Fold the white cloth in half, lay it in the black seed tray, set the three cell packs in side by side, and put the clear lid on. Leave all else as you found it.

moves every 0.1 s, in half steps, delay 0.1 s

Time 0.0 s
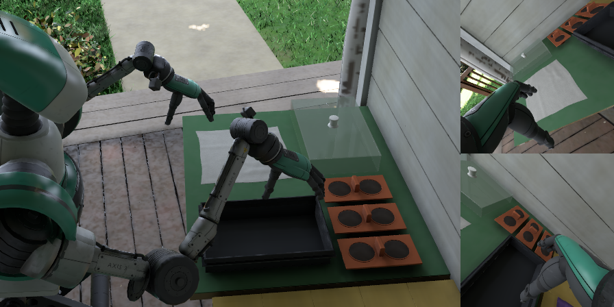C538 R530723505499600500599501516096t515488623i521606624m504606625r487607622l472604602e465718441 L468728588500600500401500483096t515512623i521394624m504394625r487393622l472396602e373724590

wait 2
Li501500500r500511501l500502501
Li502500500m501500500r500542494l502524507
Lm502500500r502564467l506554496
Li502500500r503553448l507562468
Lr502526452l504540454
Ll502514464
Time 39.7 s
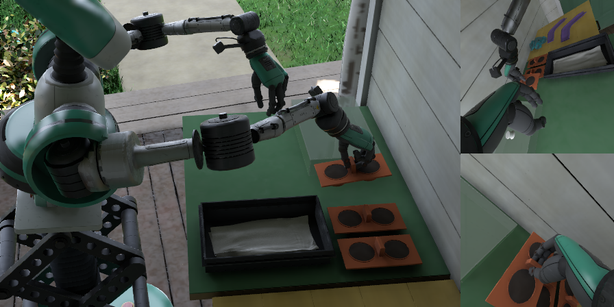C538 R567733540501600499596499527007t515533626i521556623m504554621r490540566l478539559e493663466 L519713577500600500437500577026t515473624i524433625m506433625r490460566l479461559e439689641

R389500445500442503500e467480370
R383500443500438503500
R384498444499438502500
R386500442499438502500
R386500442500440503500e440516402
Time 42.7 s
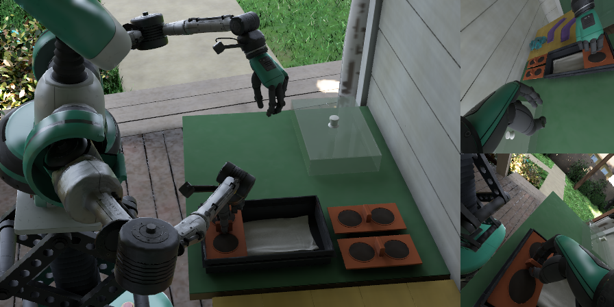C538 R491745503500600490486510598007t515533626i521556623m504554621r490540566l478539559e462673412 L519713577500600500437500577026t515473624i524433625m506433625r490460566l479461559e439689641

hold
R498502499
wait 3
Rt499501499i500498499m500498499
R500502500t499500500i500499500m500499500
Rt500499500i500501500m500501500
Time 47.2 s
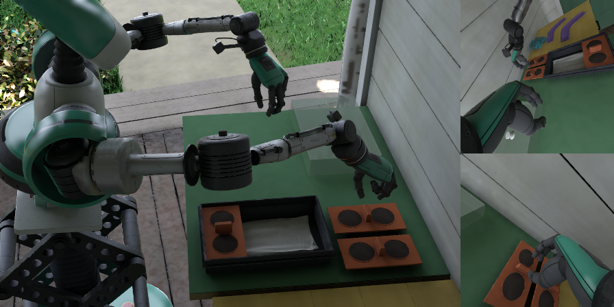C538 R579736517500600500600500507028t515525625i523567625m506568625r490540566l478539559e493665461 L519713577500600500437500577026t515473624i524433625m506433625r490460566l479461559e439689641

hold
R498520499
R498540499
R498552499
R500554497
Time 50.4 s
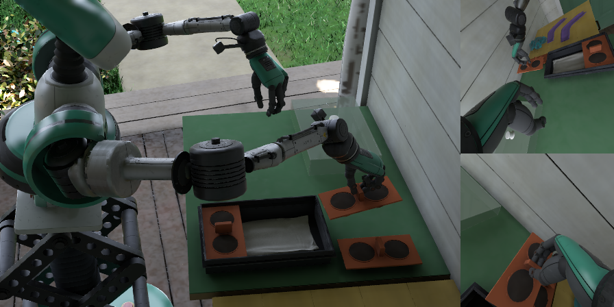C538 R566730514501600500592499539008t515532625i522555621m505554619r490540566l478539559e487661444 L519713577500600500437500577026t515473624i524433625m506433625r490460566l479461559e439689641

R421500484500444503500
R421500484500444503500
R419502483500442503500
R421502484502442501500e465520448
R422500483502444501500e466518454
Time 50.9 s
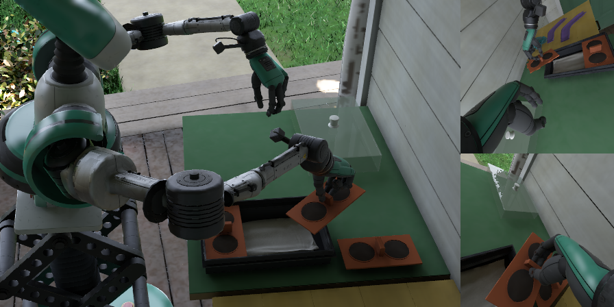C538 R545730510500600500560500580008t515532625i522555621m505554619r490540566l478539559e478666427 L519713577500600500437500577026t515473624i524433625m506433625r490460566l479461559e439689641

R421500484499444502500e471518464
R421500484499442502500e472520468
R421500484500442503500e474516472
R421506484500444503500e479514479
R430522486500450503500
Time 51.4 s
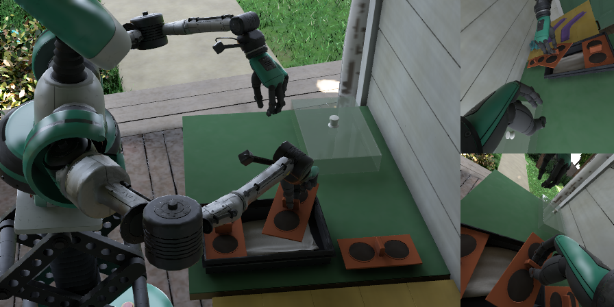C538 R526730506500600499517501599008t515532625i522555621m505554619r490540566l478539559e471670418 L519713577500600500437500577026t515473624i524433625m506433625r490460566l479461559e438689641

R441540488500458503500
R464548492499474502500
R487540497
R497524500
hold
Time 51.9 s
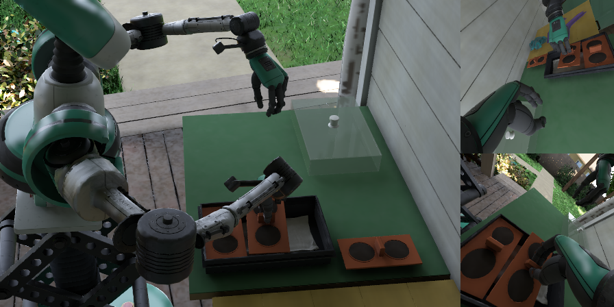C538 R516740503500600499491501600008t515532625i522555621m505554619r490540566l478539559e470674417 L519713577500600500437500577026t515473624i524433625m506433625r490460566l479461559e438689641

hold
hold
hold
R500498503492496501500
R499498507485494502500
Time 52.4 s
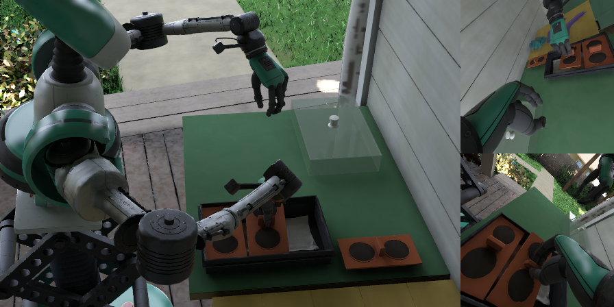C538 R516740504500600497490503599008t515532625i522555621m505554619r490540566l478539559e471673418 L519713577500600500437500577026t515473624i524433625m506433625r490460566l479461559e438689641

R499498510479494503500
R499500510480494501500
R498508506489496501500
R499516502
R498518499
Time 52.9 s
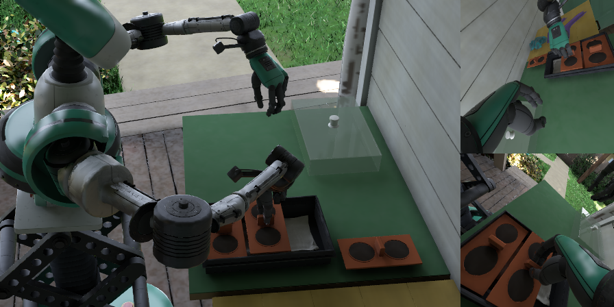C538 R516742505499599484486516598008t515532625i522555621m505554619r490540566l478539559e476672423 L519713577500600500437500577026t515473624i524433625m506433625r490460566l479461559e438689641

R498514499
R498510499
R497504500
R492502501
R487500499e497492497
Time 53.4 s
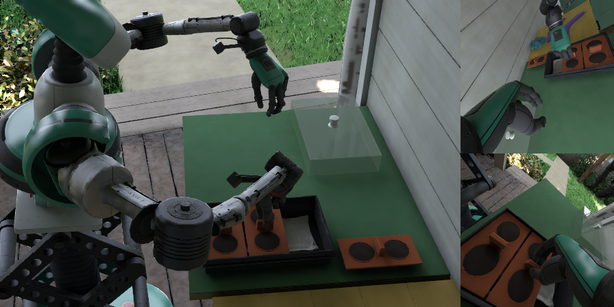C538 R515744505499599484486516598008t515532625i522555621m505554619r490540566l478539559e476673423 L519713577500600500437500577026t515473624i524433625m506433625r490460566l479461559e438689641

hold
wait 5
Rt500503499i500498499m500498499
Rt500501500i500499500m500499500
Rt500499500i500501500m500501500
Rt500499500i500502500m500502500
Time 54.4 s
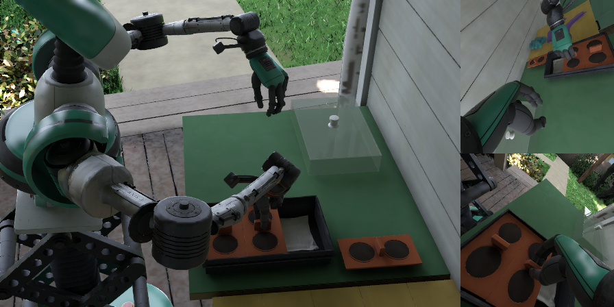C538 R514744505499599484486515598011t514529625i522556621m505555619r490540566l478539559e475672423 L519713577500600500437500577026t515473624i524433625m506433625r490460566l479461559e439689641

Rt500499500i500503500m500502500
R500494500t500498499i500503500m500503500
R500474500t500496500i500504501m500504501
R503450500500502500500t501494500i501505502m500505503
R521436494500516500500t501496500i501506503m501506504
R543438490503530500500t501499500i501505503m501507504
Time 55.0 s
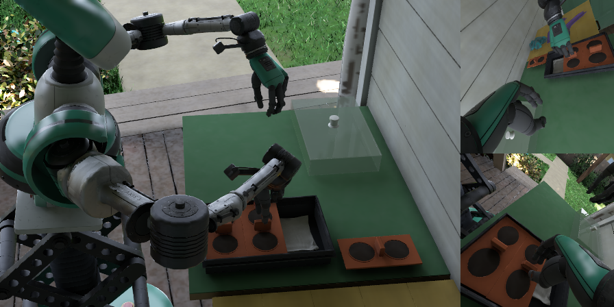C538 R517734504498599485494515599023t515524625i523563624m505562623r490540566l478539559e474669422 L519713577500600500437500577026t515473624i524433625m506433625r490460566l479461559e439689641

R567464484504544498500i501504502m501506503
R581492480504554498500i501503501e500494500
R585506479505560497500t500501499m500503501e503494505 Le499496502
R588506479505560497500e508494509
R587504480505560494500i500501500
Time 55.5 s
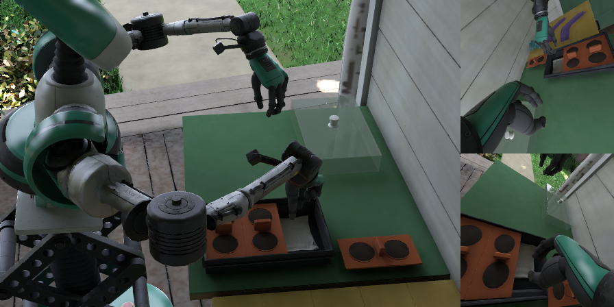C538 R537731500493599491539511591027t515526624i524567625m506567625r490540566l478539559e474667423 L520712577500600500437500577026t515473624i524433625m506433625r490460566l479461559e438688641

R585508479505560494500
R585508479502560494500
R585510479502560494500
R587508480504560493500e525488532
R587508480501560493500e528486541
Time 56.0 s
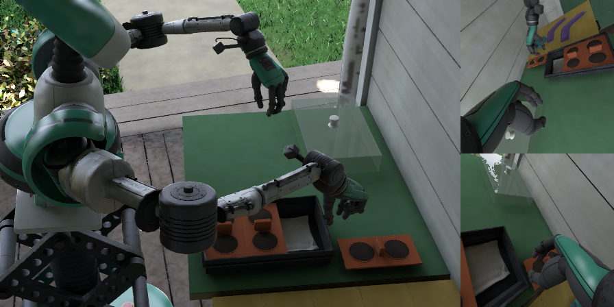C538 R562734494495600499586505551027t515526624i524568625m506568625r490540566l478539559e479666429 L519713577500600500437500577026t515473624i524433625m506433625r490460566l479461559e438688641

R585506482499560492500e532488549
R582506482499558492500e532490555
R573504484501550493500
R554508486500538494500
R531504495498522496500
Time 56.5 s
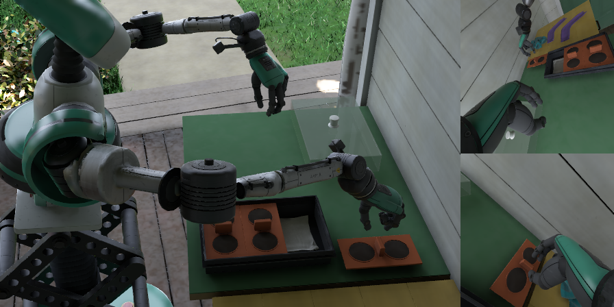C538 R580735490499600501599501511027t515526624i524568625m506568625r490540566l478539559e487665442 L519713577500600500437500577026t515473624i524433625m506433625r490460566l479461559e438688641

hold
R500498500
R498498499
hold
hold
R500520500
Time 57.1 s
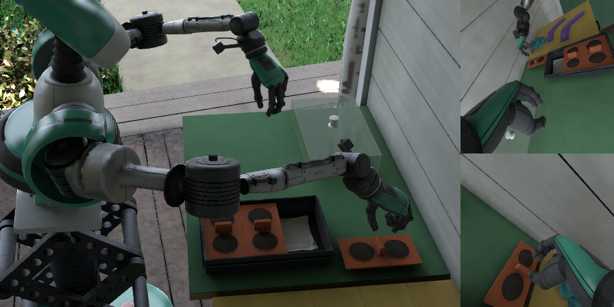C538 R582735489500600500600500508027t515526624i524568625m506568625r490540566l478539559e488665443 L519713577500600500437500577026t515473624i524433625m506433625r490460566l479461559e438688641

R497542500
R497554500
R497554500500502500500e506532502
R497546500
R500534500
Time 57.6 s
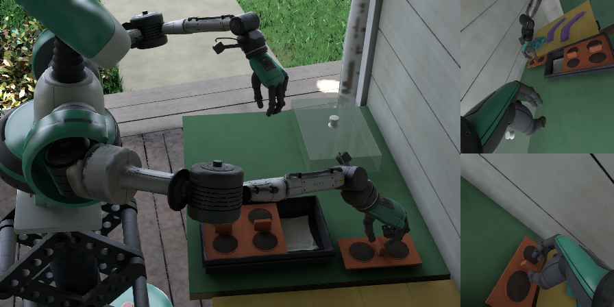C538 R581747489500600500600500507027t515526624i524568625m506568625r490540566l478539559e489672444 L519713577500600500437500577026t515473624i524433625m506433625r490460566l479461559e439689641

R503514500
hold
R497500500
hold
Rt501506500i498497500m498497500
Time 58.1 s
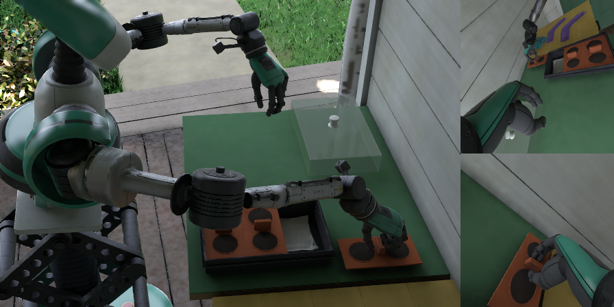C538 R581751489500600500600500507027t515526624i524568625m506568625r490540566l478539559e489673445 L519713577500600500437500577026t515473624i524433625m506433625r490460566l479461559e439689641

Rt500505501i498494499m499494498
Rt500505501m499494498
Rt500506500i500494498m499494497
Ri500494498m499494497
Ri500494498m500494497
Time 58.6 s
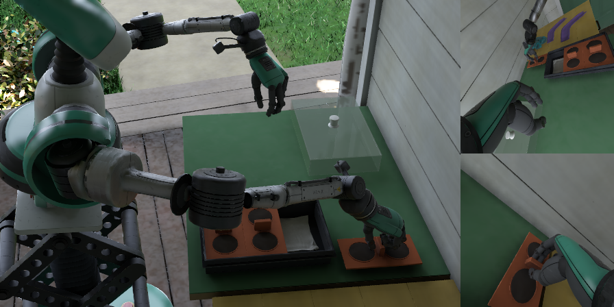C538 R581751489500600500600500507013t515533625i522561624m504561623r490540566l478539559e489673445 L519713577500600500437500577026t515473624i524433625m506433625r490460566l479461559e439689641

Ri499494498m500494497
Rt500503500i499494498m501494497
Rt500506499i499494498
Rt501509499i499494498m501494497
Rt501511498
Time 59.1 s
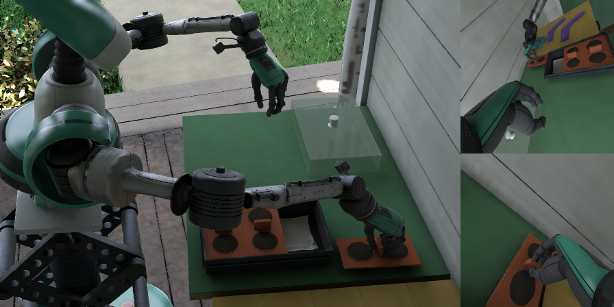C538 R581751489500600500600500507008t515533625i521556623m505556620r490540566l478539559e489673445 L519713577500600500437500577026t515473624i524433625m506433625r490460566l479461559e439689641

Rt500511497
Rt500509497m500495497
R500496500
R500476500
R500452500
